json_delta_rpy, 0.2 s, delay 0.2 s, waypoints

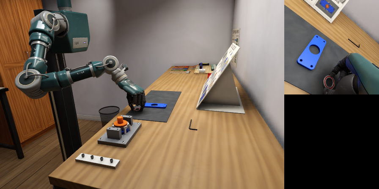R 525 -190 18, -1 0 -100, 100 -3 -1, 14, tips 15 28 125, 14 69 126, 6 44 70, -9 40 62, -21 40 56. Base. Camera 832 -896 318, -35 89 -30, 94 35 -6

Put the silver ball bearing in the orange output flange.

{"arm": {"position": {"x": 0.1, "y": 0.0, "z": 4.3}, "rotation": {"roll": -0.2, "pitch": -0.2, "yaw": -0.1}, "grip": 0.00, "thumb": {"thumb_x": 1.0, "thumb_y": 11.8, "thumb_z": -3.0}, "index": {"index_x": 1.6, "index_y": -13.0, "index_z": -2.8}, "middle": {"middle_x": 0.1, "middle_y": 0.0, "middle_z": -5.1}, "ring": {"ring_x": -1.0, "ring_y": 0.0, "ring_z": -4.8}, "little": {"little_x": 0.0, "little_y": 0.5, "little_z": -3.3}}, "base": {"forward": -0.4, "left": -0.5, "turn_left": 0.0}}
